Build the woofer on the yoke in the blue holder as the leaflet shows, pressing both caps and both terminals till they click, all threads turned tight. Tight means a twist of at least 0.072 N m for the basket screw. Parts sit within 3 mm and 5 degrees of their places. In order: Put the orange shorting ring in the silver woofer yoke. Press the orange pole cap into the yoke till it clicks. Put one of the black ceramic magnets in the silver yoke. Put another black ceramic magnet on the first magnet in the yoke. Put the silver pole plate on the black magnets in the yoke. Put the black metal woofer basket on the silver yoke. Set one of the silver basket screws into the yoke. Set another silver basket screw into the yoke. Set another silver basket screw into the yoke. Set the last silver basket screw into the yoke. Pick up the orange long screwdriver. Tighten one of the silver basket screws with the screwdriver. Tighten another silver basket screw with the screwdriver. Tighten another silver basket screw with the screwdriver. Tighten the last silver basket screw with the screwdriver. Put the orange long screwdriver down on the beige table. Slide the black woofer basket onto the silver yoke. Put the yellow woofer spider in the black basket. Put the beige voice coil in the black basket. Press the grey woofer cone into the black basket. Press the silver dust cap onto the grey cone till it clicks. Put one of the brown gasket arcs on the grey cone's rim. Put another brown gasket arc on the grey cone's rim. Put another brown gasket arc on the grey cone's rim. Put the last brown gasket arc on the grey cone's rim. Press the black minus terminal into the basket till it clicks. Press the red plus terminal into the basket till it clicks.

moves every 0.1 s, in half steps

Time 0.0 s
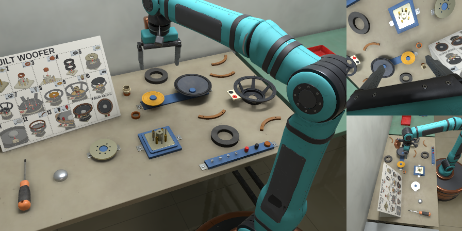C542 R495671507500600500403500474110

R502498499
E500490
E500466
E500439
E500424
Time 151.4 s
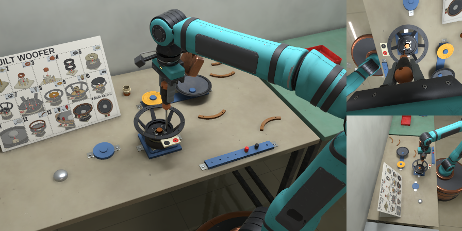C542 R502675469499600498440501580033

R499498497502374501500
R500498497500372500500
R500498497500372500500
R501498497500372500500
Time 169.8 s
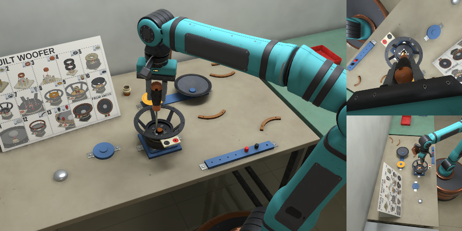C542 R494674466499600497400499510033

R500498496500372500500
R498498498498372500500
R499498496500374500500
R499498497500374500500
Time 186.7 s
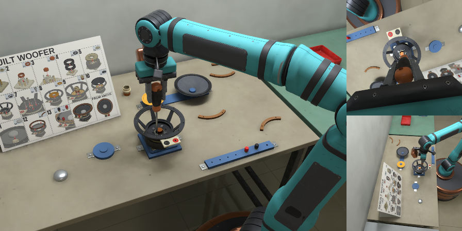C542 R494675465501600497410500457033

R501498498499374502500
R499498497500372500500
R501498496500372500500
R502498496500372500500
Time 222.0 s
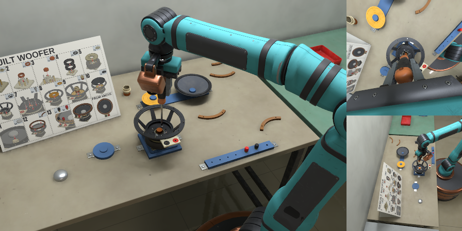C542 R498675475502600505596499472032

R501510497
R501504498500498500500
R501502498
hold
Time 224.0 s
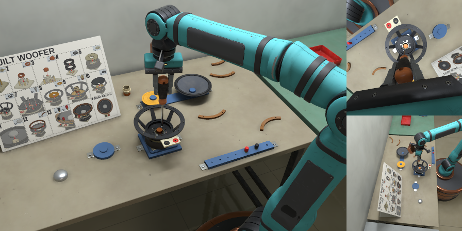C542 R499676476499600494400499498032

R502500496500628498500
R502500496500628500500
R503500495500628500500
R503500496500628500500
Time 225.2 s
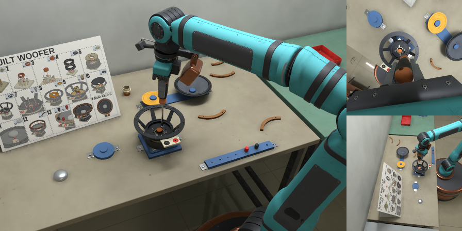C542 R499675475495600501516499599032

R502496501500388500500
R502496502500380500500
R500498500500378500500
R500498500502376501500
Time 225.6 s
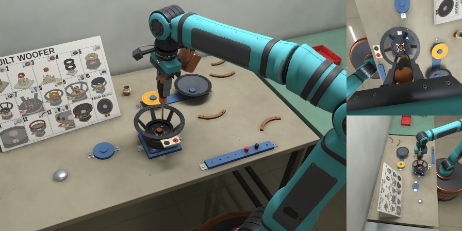C542 R499675476496600497443500582032

R500498500502374501500
R502498501502372501500
R500498500500372500500
R498498501500374500500
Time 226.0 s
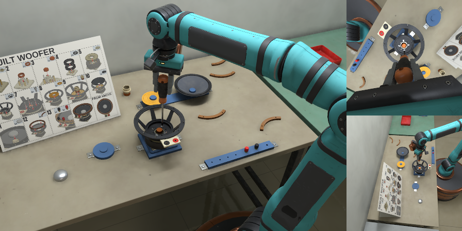C542 R499675476499600495401499513032

R498496500500374500500
R498496498500372500500
R498496498500372502500
R499498497499370502500
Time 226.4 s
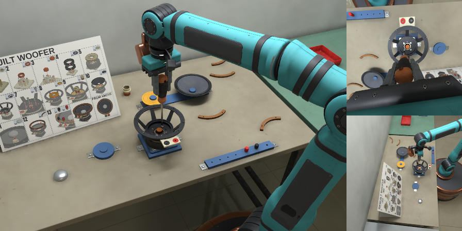C542 R498675476502600495423499436032

R499498497500368500500
R500498497500366500500
R500498496500368500500
R501498496500370500500
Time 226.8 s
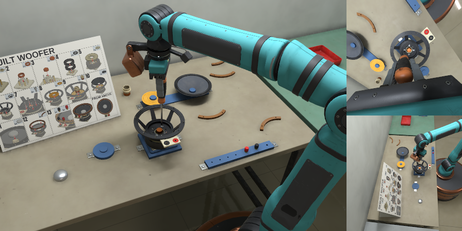C542 R498675476505600499498499400032

R501496496500372500500
R502496496498372500500
R501496496498372499500
R502498496500372500500
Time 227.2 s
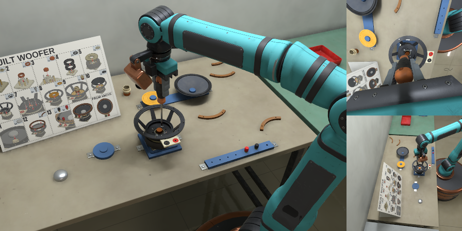C542 R497675476504600503572499431032

R504498495500376500500
R505502496500410500500
R503510496500454500500
hold
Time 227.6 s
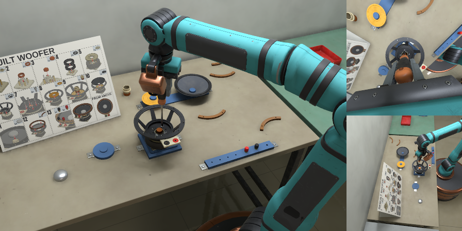C542 R498676475502600505597499474033

hold
R500500500500500500500
hold
hold
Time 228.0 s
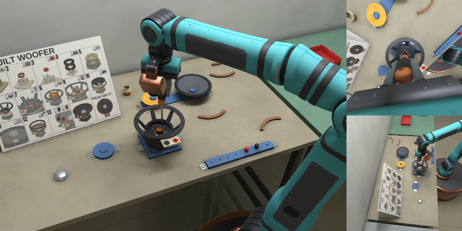C542 R498676475503600504597499475032

R499502498502542499500
R499502498502584499500
R498502501500612500500
R501502502501618502500
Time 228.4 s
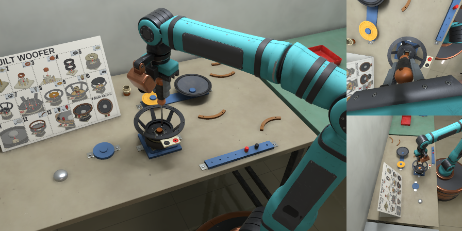C542 R497676476505600503572498431032

R501502502501618502500
R502502501502618501500
R502502501502620501500
R502502501502616501500
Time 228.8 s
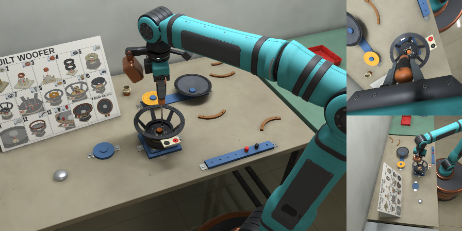C542 R498676476506600499504499400032

R502502500502602500500
R502502500500584500500
R502502500500572500500
R502502499500568500500
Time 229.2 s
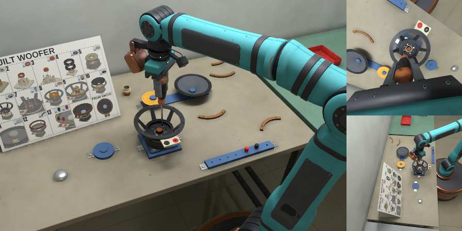C542 R498676476504600496453499412032

R502502499500568500500
R502502499500568500500
R504502499500568500500
R504502499500568500500
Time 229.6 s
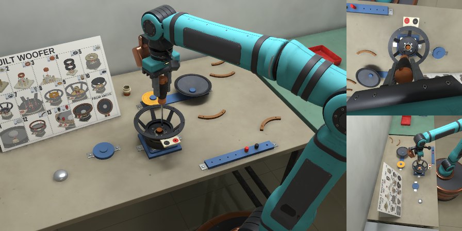C542 R498676477503600495424499435032

R504502498500570500500
R501502498501566498500
R501502498501554498500
R501502498500538500500
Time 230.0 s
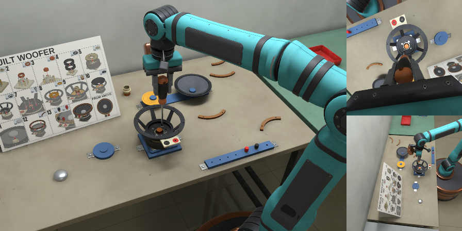C542 R498676477501600494405499470032

R501498498500496500500
hold
hold
hold
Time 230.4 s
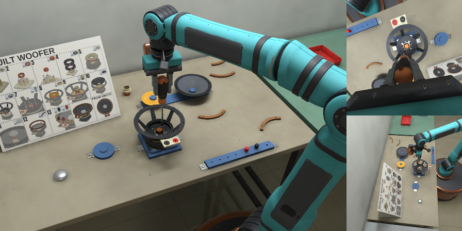C542 R498676477501600494405499468032

hold
R503486499
R503478499500498500500
R504478493504478501500
R504486489508454503500
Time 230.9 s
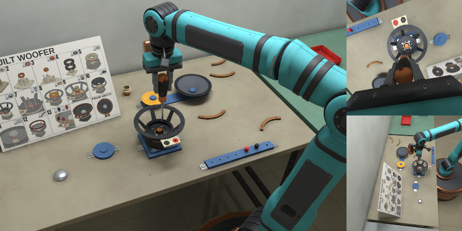C542 R498674477501600495407499464032

R507490488509420505500
R506492492508394506500
R508494498504382508500
R511496503501382510500
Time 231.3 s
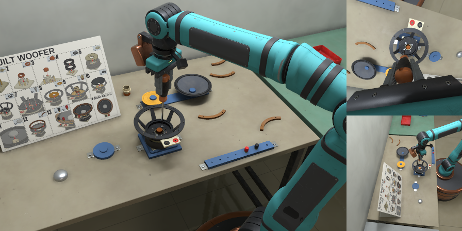C542 R499673475499600500444499417032

R521494510499394520500
R532490513496406532500
R540492513496418544500
R537504511495428555500
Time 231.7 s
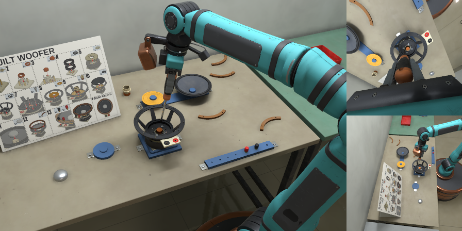C542 R503672477486599494498494400032

R534518508495438564500
R528532503492452570500
R521550498486472573500
R517562494477488575500
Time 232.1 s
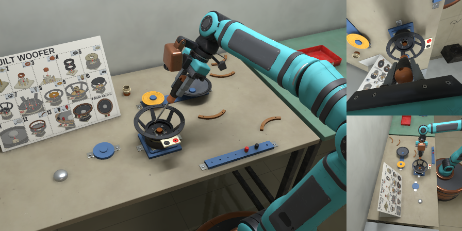C542 R509678478447581477538499408032

R516568493473498571500
R513568495475500563500
R511564496479500548500
R505554498486500533500
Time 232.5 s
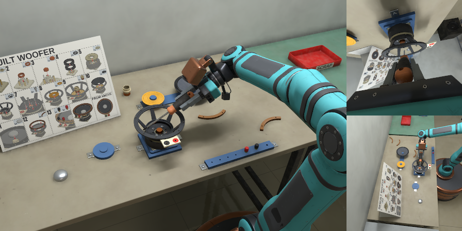C542 R512691478420549466539500408032

R502538496491500520500
R502524496
R499514497498498504500
hold
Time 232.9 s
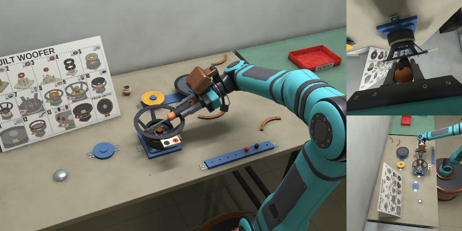C542 R512696477416540464539500408032

R501500498500498500510
hold
R501498498500500500500
hold
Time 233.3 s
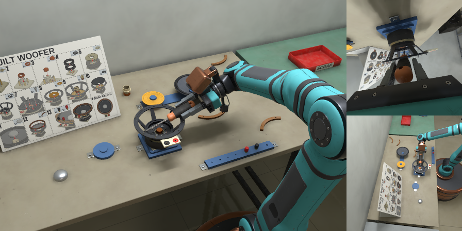C542 R512697477416539463540500408042

hold
hold
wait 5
R504500500507500484500
R510500502515500465500
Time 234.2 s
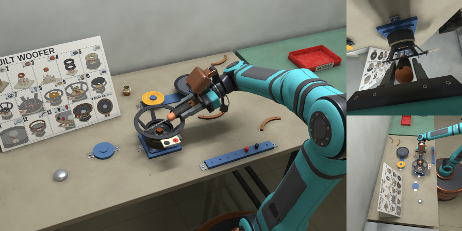C542 R512697478417542463540500408042

R512502503523500447500
R512502503527500438500
R510504502530500432500
R510502502532500433500
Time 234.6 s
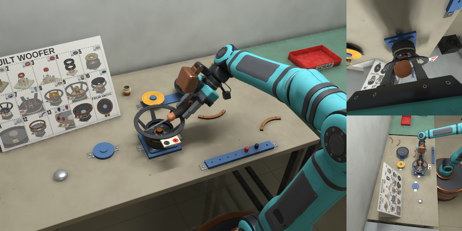C542 R514698478439574472540499409042

R510502502532500433500
R509500504530500432500
R509498504530500432500
R509496504532500433500
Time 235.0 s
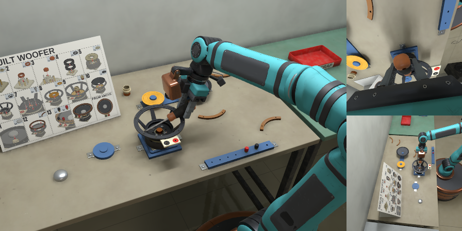C542 R516699479477597489540499408042

R510496502532500433500
R507494503531500435500
R507496503526500440500
R506494501522500450500
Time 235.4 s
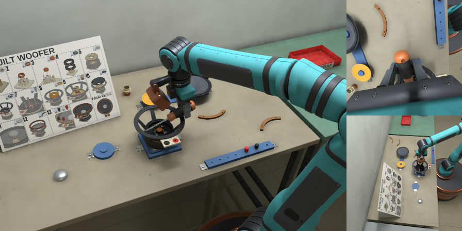C542 R517698480518598508540500408042

R504496500514500469500
R503496499
hold
hold
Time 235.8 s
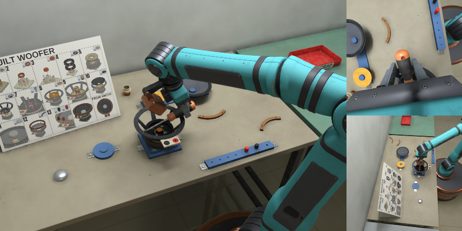C542 R517698480532594514540500408042

hold
hold
R501498498500500500460
R501498498500500500460
R501498498500500500467
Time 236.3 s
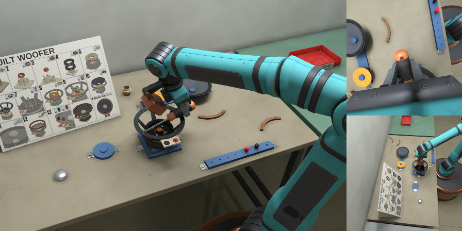C542 R517698480532594514540500408033

hold
R501496498
R501482498
R502462496
R496438494500502500500
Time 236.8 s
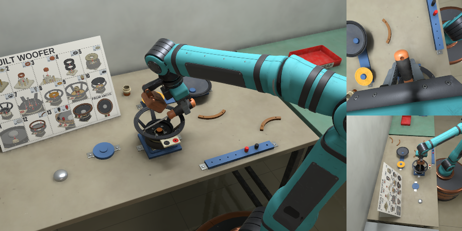C542 R517695480532594513540500408033

R482428486499508502500
R444450463498524504500
R407482438497538507500
R381510423497548509500
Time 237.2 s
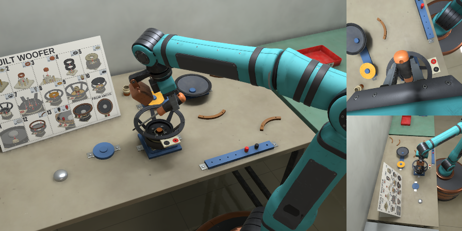C542 R506686472531595508524500403032

R374524418497552510500
R372530416498554512500
R371530416499552512500
R370528416500552514500
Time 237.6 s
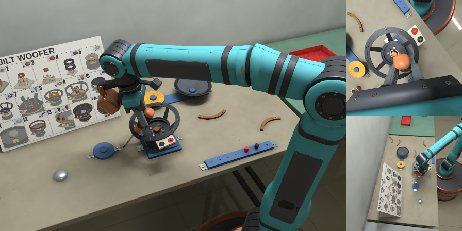C542 R483692458528596499490502400031

R367530415499552516500
R363538416498552516500
R359552416496550517500
R364552418497550516500
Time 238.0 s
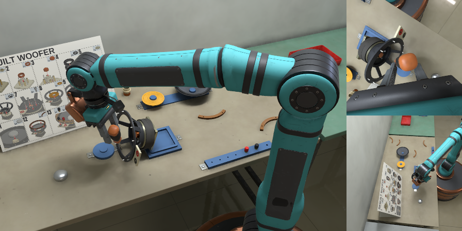C542 R459696443521598495458505410044

R369546416496550517500
R371540416496550518500
R370538416497550518500
R379530425499550516500
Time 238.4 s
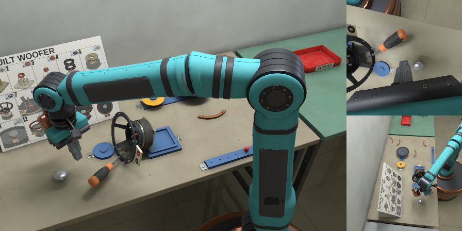C542 R434704429512599492431503428000

R421518450501534510500
hold
hold
R503496500497500503500
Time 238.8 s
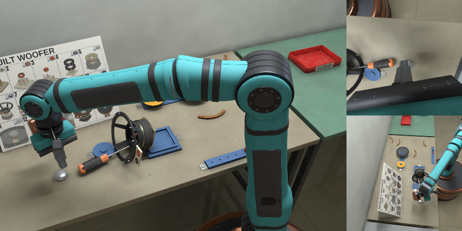C542 R427706424508599491423501436000

R501498498
hold
R503496500500500500510
R506490502502490501507
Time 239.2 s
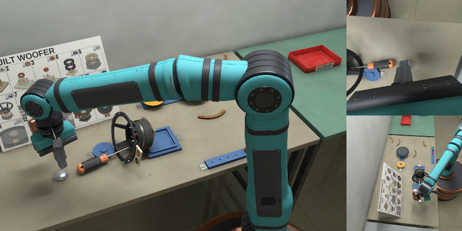C542 R427706424508599491424500435009

R511482509502478501510
R517482514503462503500
R523490522503448503506
R526500525504438504500
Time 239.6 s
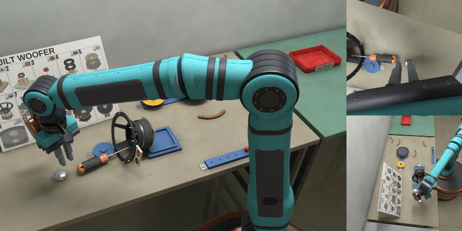C542 R430704427508599494443500418016

R526504528502434506507
R526506526501434506500
R527510525503434505507
R526510525502434506500
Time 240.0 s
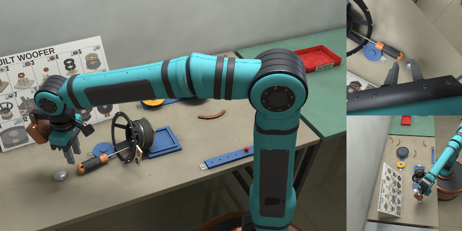C542 R435706433506600499483500402030

R526510525501434506507
R525510525501434506500
R526512526500434506506
R526518525500434504500
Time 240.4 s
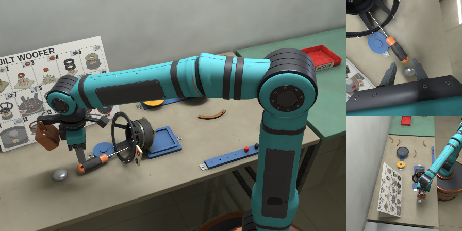C542 R439708437502600500525500403043

R526522524499434504503
R522528517499446504500
R516530514498462504500
R510524506499480502500
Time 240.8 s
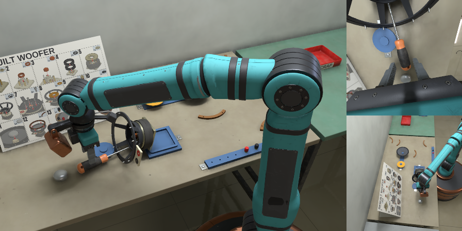C542 R442714441500600500555500416046

hold
R503500499500498500500
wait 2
R501498498
hold
R501502498
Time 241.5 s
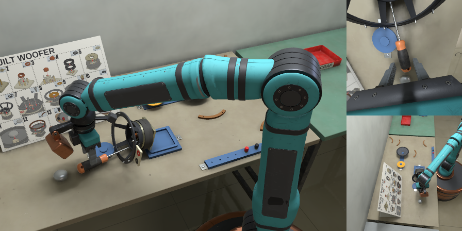C542 R443715441500600500556500417046

R498512499500502500500
R497524498500504500500
R497538498
R501542498
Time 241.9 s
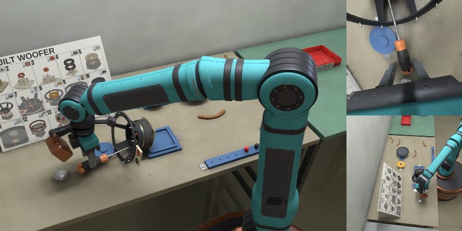C542 R442719441501600500555499416046

R503538499
R503528499
hold
R501504498
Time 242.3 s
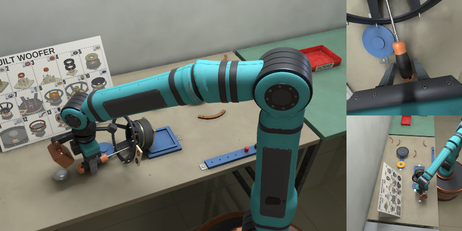C542 R442725441500600500555499416046

hold
R501498498501500503460
R501498498501500503460
R503496499500500500460
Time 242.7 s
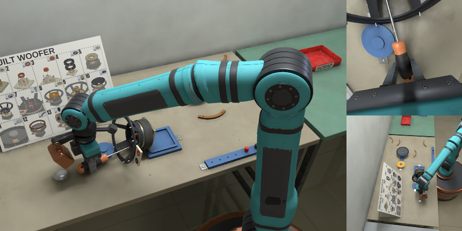C542 R442726441499600500555500416033

R503496499500500500490
R503496499500500500490
R501496498500500500490
hold
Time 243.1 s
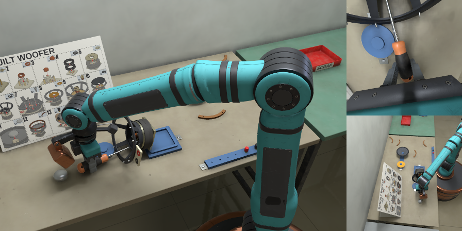C542 R442726441500600500555500416033

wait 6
R503496499
hold
hold
hold
R498492496499500502500
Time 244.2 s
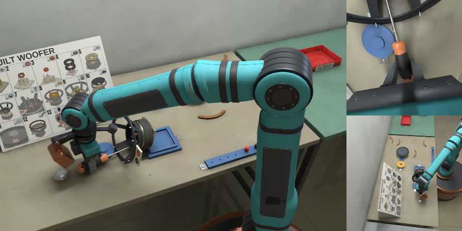C542 R442725441500600499555500416033

R494490494498500503500
R493488493498500506500
R493488493498500506500
R493488493496500507500
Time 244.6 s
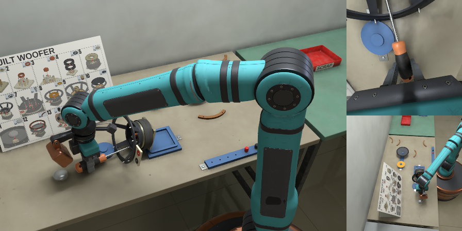C542 R440724440497600498555500416033

R491488492496500507500
R491488492496500507500
R493486493497500505500
R493486493497500505500
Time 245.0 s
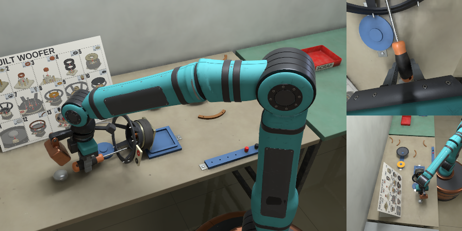C542 R439723439493600496555500416033

R493488493497500505500
R493488493497500505500
R494490494497500505500
hold
